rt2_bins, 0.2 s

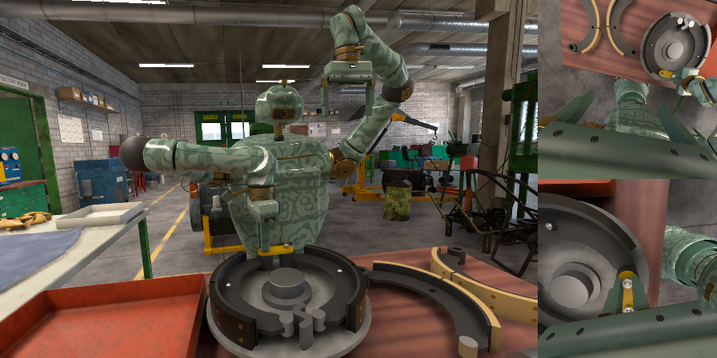R 418 -104 107, 0 0 -100, -98 -20 0, 16. L 388 137 437, 0 0 -100, 0 -100 0, 110. Base. Camera 1017 -167 358, -98 14 -14, 14 99 -4

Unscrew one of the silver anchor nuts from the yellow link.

0 128 128 128 127 129 213 255 128 128 128 128 128 128 0 128 128 128
